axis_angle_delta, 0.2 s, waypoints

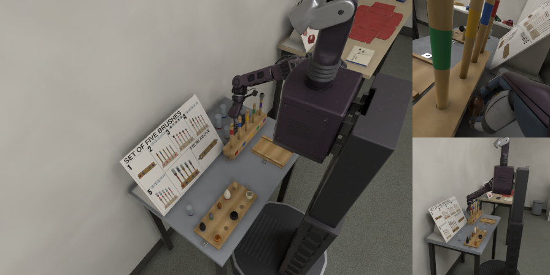R 370 -234 32, -40 4 -92, 14 99 -2, 23, tips 12 20 104, 20 52 105, 5 58 105, -8 33 51, -17 33 46. Base. Camera -38 584 1058, 39 -50 -77, -84 -54 -7

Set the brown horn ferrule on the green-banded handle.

position: 0.1 -0.1 0.7; rotation: -0.95 0.31 -0.07 0.5; gripper: 0.9; thumb: 0.2 1.0 -0.2; index: -0.1 -0.7 -0.2; middle: 0.0 -0.2 -0.1; ring: 0.0 0.0 -0.1; little: 0.0 0.0 -0.2
base: 0.0 0.0 0.0
